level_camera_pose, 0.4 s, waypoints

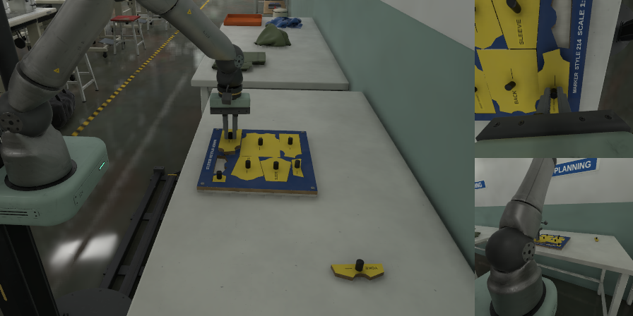R -20 496 1020, 0 100 0, -100 0 -1, 13. Base. Camera 541, 0 49 87, 100 0 0
R495624505500600500400500499013 B500500500

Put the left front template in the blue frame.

R495627505500600500400500499000
